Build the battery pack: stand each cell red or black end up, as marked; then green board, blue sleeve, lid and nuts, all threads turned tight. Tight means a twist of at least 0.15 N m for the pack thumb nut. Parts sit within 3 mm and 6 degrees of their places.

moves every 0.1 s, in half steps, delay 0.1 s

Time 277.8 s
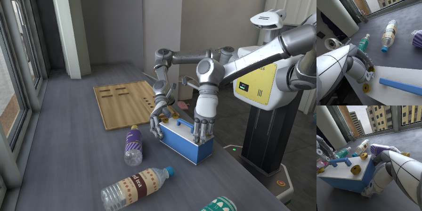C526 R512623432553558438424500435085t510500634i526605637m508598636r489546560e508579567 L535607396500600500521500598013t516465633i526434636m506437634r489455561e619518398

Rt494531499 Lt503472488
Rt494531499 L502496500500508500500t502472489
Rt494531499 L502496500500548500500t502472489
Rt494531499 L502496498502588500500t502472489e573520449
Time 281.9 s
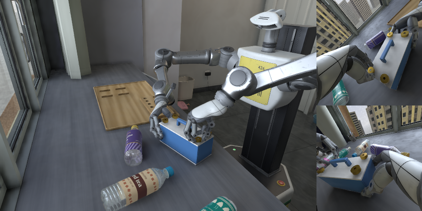C526 R512623433553558437424500435085t510500634i526605637m508598636r489546560e508579567 L534606396500600501599500511019t515468634i525433636m507432635r489456571e643525384

Rt493531499 Lt501493499i500503499m500502499
Rt493531499 Lt502481495i498508497m499507496r500500497
Rt493531499 Lt503471489i497513494m499512493
Rt493531499 Lt503471488i497515494m499514493r500500497
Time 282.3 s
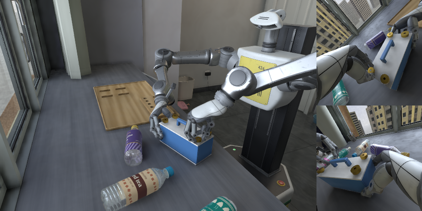C526 R512623433553558438424500435085t510500634i526605637m508598636r489546560e508579567 L534606396500600501599500511017t516467634i526435635m507434635r489456571e643525384

Rt493531499 L502498500500518500500t503471489i498516494m500514494r500500497
Rt493531499 L502498500500546500500t501480493i499511496m500510496r500500497e496516491
Rt493531498 L500498500500566502500t501480494r500500497e497550473
Rt493531498 L502498502500554502500t501480494r500499497
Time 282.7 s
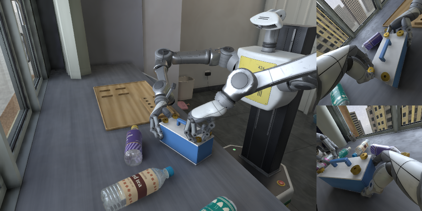C526 R512623432553558437424500435085t510500634i526605637m508598636r489546560e508579567 L534606396500600501600500496015t516466634i526435635m507436634r489456566e643526384

Rt493531499 L503498505500526500500t501477492i498514495r500499497
Rt493531499 L503496505500508500500t502474490i497516494m500508496r500499497
Rt493531499 L501496504t502471488i496517493m500510495
Rt493531499 Lt502472489r500499498
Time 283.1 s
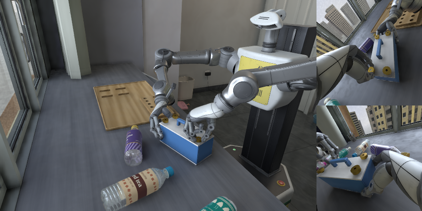C526 R512623432553558438424500435085t510500634i526605637m508598636r489546560e508579567 L534607396499600501596501472013t516466634i526435635m506437634r489455562e643533380

Rt493531499 Lt502472489
Rt493531499 L502498502498520500500t502472489r500498499
Rt493531499 L502498502498552500500t502472489m500510496
Rt493531499 L501496504500558502500t501472489i498518493
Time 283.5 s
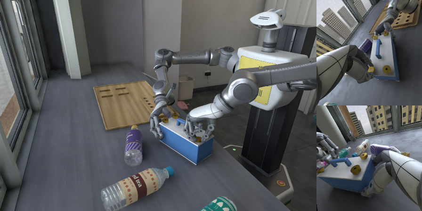C526 R512623432553558437424500435085t510500634i526605637m508598636r489546560e508579567 L534607396500600501592500462013t516465634i525434635m506438634r489454560e643534380

Rt493531499 L501496504502534502500t501472489m500509496
Rt493532499 L501496506t501471488m500508496
Rt493532499 Lt501471488
Rt493532499 Lt501471488m499506496
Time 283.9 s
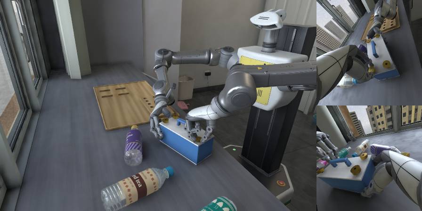C526 R512623432553558438424500435085t510500634i526605637m508598636r489546560e508579568 L534607395499600501582502443013t516466634i527434635m507439634r489453560e640541377

Rt493532499 L503496507498516500500t501471488
Rt493532499 L503496507498542500500t501471488i496518493m500506497
Rt493532499 L501496506500548500500t501472489
Rt493532499 L501496506500528500500t501473489i496519493m501504498
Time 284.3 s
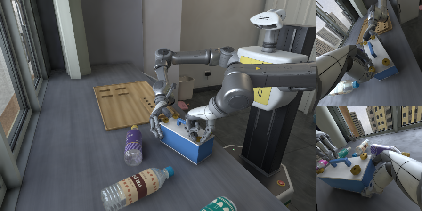C526 R512623432553558438424500435085t510500634i526605637m508598636r489546560e508579568 L534607396499600501570502429011t516465633i526434635m506441633r489453560e638543377

Rt493532499 Lt501473489
Rt493532499 Lt500472489i497520492m500502499
Rt493532499 Lt500473489
Rt493532499 Lt500473489m500501499
Rt493532499 Lt500486496i498510497
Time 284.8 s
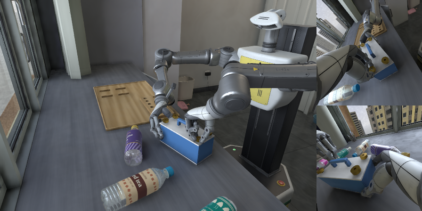C526 R512623432553558438424500435085t510500634i526605637m508598636r489546560e508579568 L534606396499600502565502424013t516466634i525432636m506442633r489453560e635546377

Rt493532499 Lt500499500i499500500m501500500
Rt493532499 Lt500501500i500499500m500499500
Rt493532499 Li500499500
Rt494532499 Lt500500499i500499500m500498500
Rt494532499 Li500499500m500497500
Rt494532499 Lt499503500i500496500m501493501
Rt494532499 Lt499506501i500496500m501486502r500502505
Rt494532499 Lm501485502
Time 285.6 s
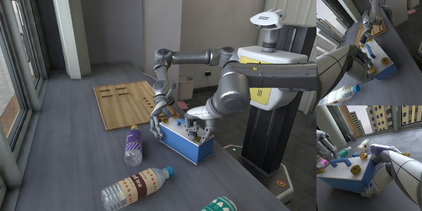C526 R512623432553558438424500435085t510500634i526605637m508598636r489546560e508578567 L534606396499600502565502424020t515469634i526429636m506436633r489453560e635546377

Rt494532499 Lm500492501r500501506
Rt494532499 Lt500499500m500499501r500501506
Rt494532499
Rt494532499 Lr500501504
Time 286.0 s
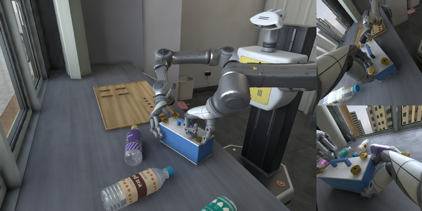C526 R512623432553558438424500435085t510500634i526605637m508598636r489546560e508578567 L534606396499600501565502424030t515473634i525427636m507426635r489456569e635546377

Rt494532499 L502494502
Rt494532499 L502488502
Rt494532499 L502482502
Rt494532499 L502476500
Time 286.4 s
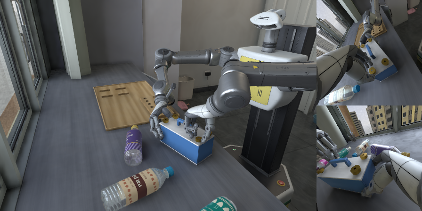C526 R512623432553558438424500435085t510500634i526605637m508598636r489546560e508578567 L534605396499600501565501424028t515472634i525427636m507427636r489456571e635545377

Rt494532499 L502470500e493488507
Rt494532499 L502476502500476500500e509476506
Rt494532499 L502488502498434498500e537456507
Rt494532499 L502496500498410498500e544442513
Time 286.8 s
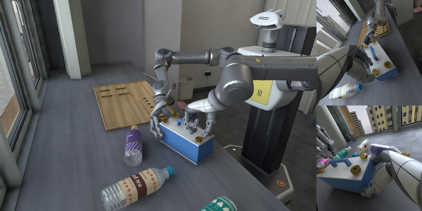C526 R512623432553558438424500435085t510500634i526605637m508598636r489546560e508578567 L534601396500600501580500440028t515472634i525427636m507427636r489456571e639539378

Rt494532499 L502496502500410502500
Rt494532499 L501496504500416502500
Rt494532499 L503498507500418502500
Rt494532499 L503498507500418502500e494486509
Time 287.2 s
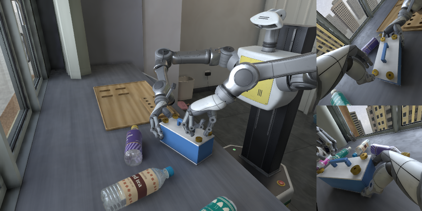C526 R512623432553558438424500435085t510500634i526605637m508598636r489546560e508579567 L534600396500600501600500492028t515472634i525427636m507427636r489456571e645530381

Rt494532499 L501498504500414500500
Rt494532499m499480497 L500500502500406500500
Rt494532499 L499498504498398500500
Rt494532499 L499498504498394500500e416472545
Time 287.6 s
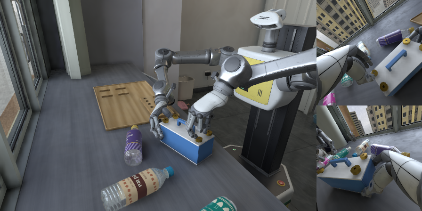C526 R512623432553558438424500435085t510500634i526605637m508598636r489546560e508578567 L534600396500600502578499563028t515472634i525427636m507427635r489456571e638525385

Rt494532499 L500498502498392498500
Rt494532499 L502498502498392498500e400474562
Rt494532499 L505498507498404498500
Rt494532499 L515498515498430498500
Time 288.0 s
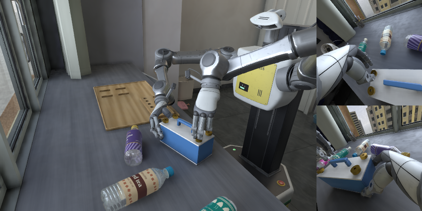C526 R512623432553558438424500435085t510500634i526605637m508598636r489546560e508578567 L534600396499600502521499598028t515472634i525427636m507427635r489456571e624521394

Rt494532499 L522500521498450498500
Rt494532499 L526500523498460498500e466490530
Rt494532499 L524500523499462496500
Rt494532499 L524500525501462496500
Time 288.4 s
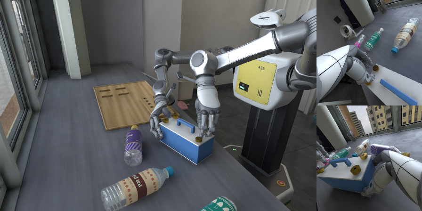C526 R512623432553558438424500435085t510500634i526605637m508598636r489546560e508578567 L538601400499600500484500599028t515472634i525427636m507427635r489456571e616518401

Rt494532499 L524502525500462498500e472492529
Rt494532499 L526504523500462498500e473488533
Rt494532499 L522510521500466498500
Rt494532499 L516522513500478498500
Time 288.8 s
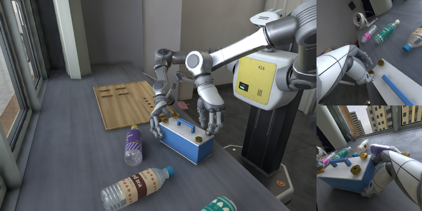C526 R512623433553558438424500435085t510500634i526605637m508598636r489546560e508578567 L543602405500600500457500590028t515472634i525427636m507427636r489456571e611515406

Rt494532499 L509526506500488498500
Rt494532499 L504516503
Rt494532499
Rt494532499
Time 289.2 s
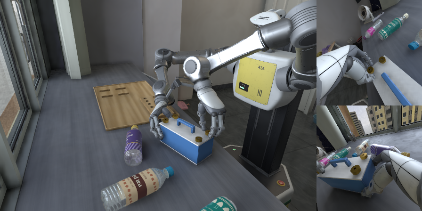C526 R512623433553558438424500435085t510500634i526605637m508598636r489546560e508578567 L544606406500600500449500586028t515472634i525427636m507427635r489456571e608517408

Rt494532499
Rt494532499 Lt500497500i500504500m500503500
Rt494532499 Lt501495500i500507500m500505500
Rt494532499 Lm500506500
Rt494532499 Lt501496500i500507499m500500499
Rt494532499 Lt501496500i500501499m500499499
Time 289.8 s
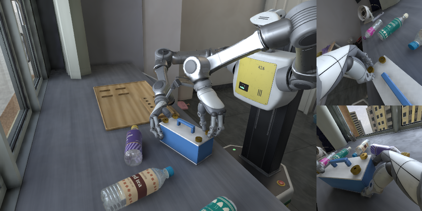C526 R512623433553558438424500435085t510500634i526605637m508598636r489546560e508578567 L544606406501600500449500586020t516467634i526432636m507430636r489456571e608517408

Rt494532499
Rt494532499 Lt500499499i499504499m500502499
Rt494532499 Lt500493498i499508499m500506499r500500498
Rt494532499 Lt501490497i499510498m499507498r500500497
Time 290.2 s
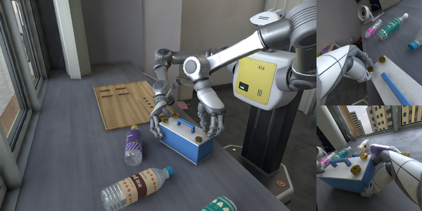C526 R512623433553558438424500435085t510500634i526605637m508598636r489546560e508578567 L544606406501600500449500586018t516465634i526433636m507429635r489456571e608517408

Rt494532499 Lt501489497r500500497
Rt494532499 L502498500500516500500t501487496i498509497m500506498r500500497
Rt494532499 L504498499500556502500t501488496i498508497m500506498r500500497
Rt494532499 L506498499500588502500t500490497i498507497m500505498r500500497
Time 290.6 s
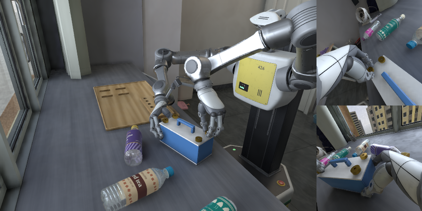C526 R512623433553557438424500435085t510500634i526605637m508598636r489546560e508578567 L544606406501600500458500591015t516464634i526435636m507431635r489456567e609517407

Rt494532499 L507498497500602500500t500488496m500505498r500500497e574504445
Rt494532499 L507498497502604500500t501486496i499507498m500505498r500499497
Rt494532499 L507498497502604500500t501483495i499508498m500506498r500499497e592524437
Rt494532499 L507498497502604502500t501484495r500499497
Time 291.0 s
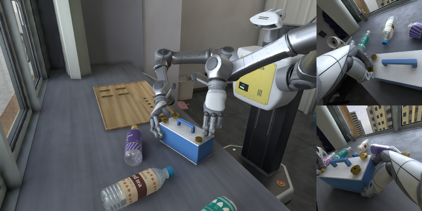C526 R512623433553557438424500435085t510500634i526605637m508598636r489546560e508579567 L544606406501600500531499595015t516465634i526436635m507432635r489455563e624517396

Rt494532499 L505498497502604502500t501484495i498508497r500499498e595538441
Rt494532499 L505498495502606502500t501484495r500499498
Rt494532499 L505498495502606500500t501484495r500499499
Rt494532499 L503498494502600502500t501484495e555518480
